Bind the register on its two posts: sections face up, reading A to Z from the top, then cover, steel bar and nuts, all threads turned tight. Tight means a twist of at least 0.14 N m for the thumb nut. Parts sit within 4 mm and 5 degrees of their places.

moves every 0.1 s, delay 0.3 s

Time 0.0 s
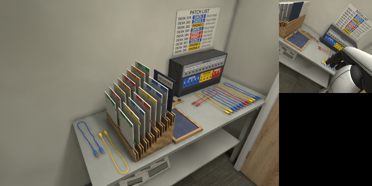C532 R669578368500600500457500590136t521485675i530648677m506649678r482650673l460647646e637516251

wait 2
Ri501500500m501500500r500485502l500497502
Ri503500500m502500500r501441491l502469509
Rm503500500r502417458l509424494
Ri502501500r503434425l510416453
Rr501474440l505452435
Rr501495474l502489452
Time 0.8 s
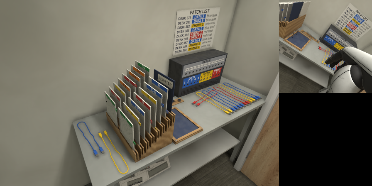C532 R669578368500600500457500590136t521485675i532648677m507649678r483603669l462623654e637516251

Rr501500497l500501485
Ri501499500r501500494l501501494
R497494503500502500500t500506502i501494501m500494500
R494485507500504499500t500511501i500490500m500488500r500500496
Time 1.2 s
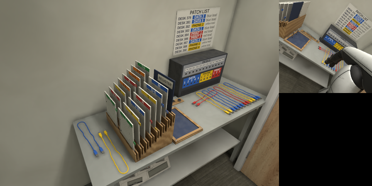C532 R669578368500600500457500590136t521484675i533648677m509649678r485557600l469555589e637516251

R489471513501508498500t500511501i500494499m500488500
R483458520502512498500t500511500i500496498m500488500
R478448525502514498500t500511500i500493499m500488500
R475444528502516497500t500511500i500489500m500488500
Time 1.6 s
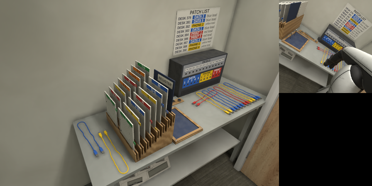C532 R666574369500600501461500592123t522493677i533636680m509640678r486557594l470556585e637516249

R471450526502517497500t500511500i500489500m500488500
R466456523503517497500t500511500i500489500m500488500
R460464519503517498500t500510500i500489500m500488500
R457474515502517498500t500509500i500489500m500488500
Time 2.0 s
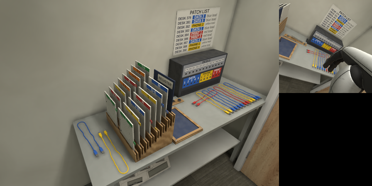C532 R652552373503600504483496598097t522507677i533626678m509624678r486557594l470556585e636516243

R457484510502516498500t500509500i500488500m500488500
R455492507502514498500t500509500i500488500m500488500
R454498504502513498500t500510500i500488500m500488500
R453504502502513499500t500510500i500487500m500488500
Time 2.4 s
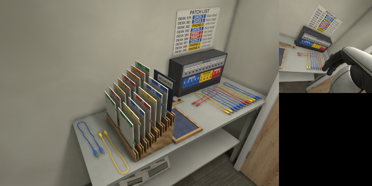C532 R633538370506600508509492599069t522520677i533611678m509608678r486557594l470556585e641517237

R451509500501512499500t500511500i500487500m500488500
R450513498500512499500t500511500i500487500m500489500
R449515497500512500500t500511500i500494500m500494500
R447516497500512500500t500512500i500495500m500497500
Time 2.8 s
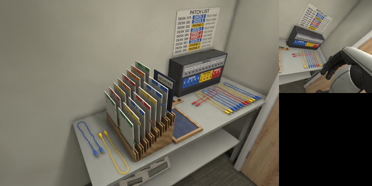C532 R616537359508599512529486594040t522532677i533594678m509592678r486557594l470556585e650518235

R444518497499513500500t500503499i500496499m500497499r500500499l500500499
R439520497499515500500t501510497i499492498m500494498r500501496l500500497
R435522497499516500500t500501500i500499500m500500499r500500499l500499500
R436524498499516500500t500507499i500498499m500499499r500500499l501500499
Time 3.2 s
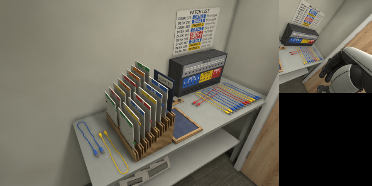C532 R598543345511598515546481587016t522547677i534584679m509583678r486557594l470556585e656518241

R440530498499515500500t500510497i500497498m500497498r500501496l501501497
R446535499499514500500t499499500i500502500m500502501r500500502l500500501
R453540499499514500500t499495502i501505502r500500503
R462544500498512500500
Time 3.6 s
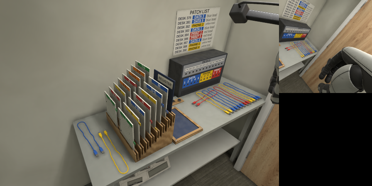C532 R576552329515598516565478572006t522553675i533579677m509580676r486557592l470556583e645516253

R472548502498510500500r500500501
R481552503499509501500t500499500
R490546502499507501500
R496535501499504501500
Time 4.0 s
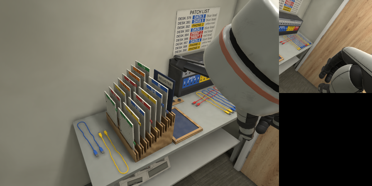C532 R560569317519597515578476558011t521550676i534583678m509583678r486557593l469555585e627516259

R500523501499502501500
R501509500
hold
hold
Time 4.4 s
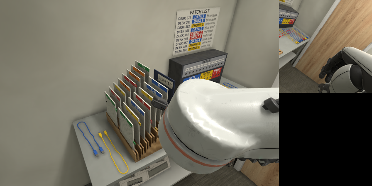C532 R555587316521597514582475551012t521550676i534583678m509583678r486557594l469555585e616519261

R502499499500500501500
hold
hold
hold
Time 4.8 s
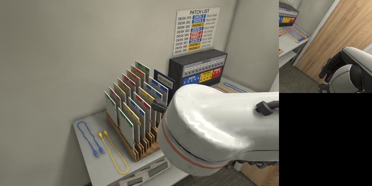C532 R555588316521597513583475551012t521550676i534583678m509583678r486557594l469555585e616519261

hold
R502499499
hold
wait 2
B502501500
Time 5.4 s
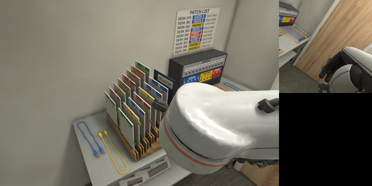C532 R555588316521597512583476551012t521550676i534583678m509583678r486557594l469555585e616519261

B508503500
B517506500
B527509500
B535512501
B542515501
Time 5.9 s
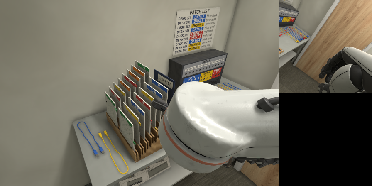C532 R554588317520597513583476551012t521550676i534583678m509583678r486557594l469555585e614519264

B548517501
B553519501
B558521501
B561522501
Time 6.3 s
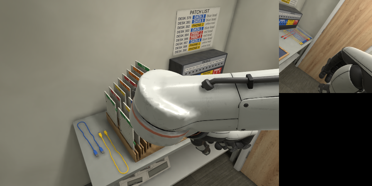C532 R543588327520597513583476551012t521550676i534583678m509583678r486557594l469555585e604519273

B564522501
B565522501
B564523500
B562522500
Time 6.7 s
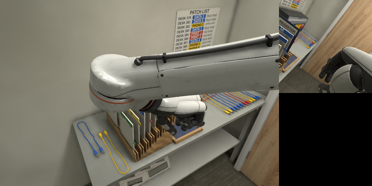C532 R524588346520597513583476551012t521550676i534583678m509583678r486557594l469555585e585519291

B558521501
B554519501
B548517501
B542515501
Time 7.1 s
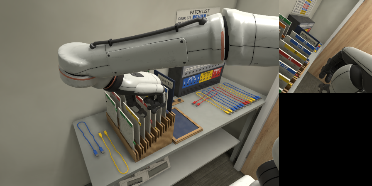C532 R502588366521597512582476551012t521550676i534583678m509583678r486557594l469555585e564519312

B535512501
B526509500
B517506500
B508503500
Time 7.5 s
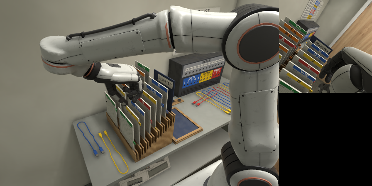C532 R486588382521597513582476552012t521550676i534583678m509583678r486557594l469555585e547519328

hold
hold
hold
hold
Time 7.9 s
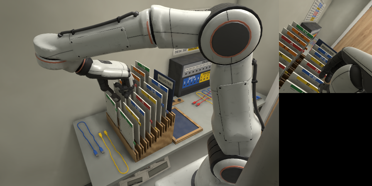C532 R479588388521597512582476552012t521550676i534583678m509583678r486557594l469555585e541519334

E496503
E476516
E445537
E414559
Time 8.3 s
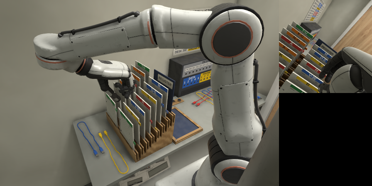C532 R480588388520597513582476552012t521550676i534583678m509583678r486557594l469555585e541519334

E396571
E397570
E419555
hold
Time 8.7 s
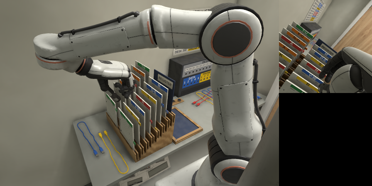C532 R480588388520597513582476552012t521550676i534583678m509583678r486557594l469555585e541519334

hold
hold
hold
hold
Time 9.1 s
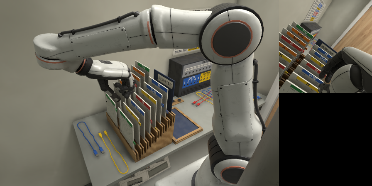C532 R480588388520597513582476552012t521550676i534583678m509583678r486557594l469555585e541519334

hold
hold
R502499510501500499500
R503498523501500498500
R503499540502500496500
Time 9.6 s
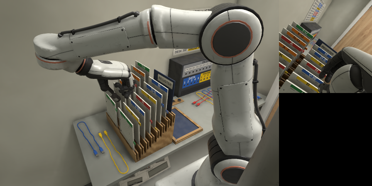C532 R480588388520597513582476552012t521550676i534583678m509583678r486557594l469555585e541519334

R503500553503501494500
R502503561505501492500
R502506563507500491500
R503511561507500491500
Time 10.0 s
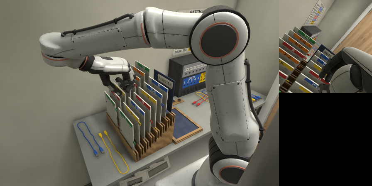C532 R480587401525596515581471551012t521549676i534583678m509583678r486557594l469555585e538520336

R504514554506500492500
R505513540
R506510526503499498500
R505504512
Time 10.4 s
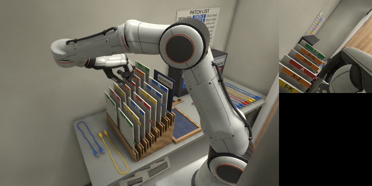C532 R481592430539589522577455546012t521549676i534583678m509583678r486557594l469555585e523529350

hold
hold
hold
hold
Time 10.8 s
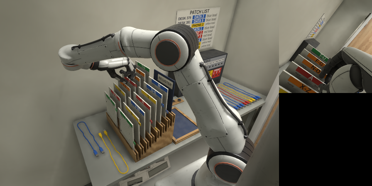C532 R482595438541588523575453546012t521549676i534583678m509583678r486557594l469555585e521531353

hold
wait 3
R501507498
R500516498
R500519498501501500500
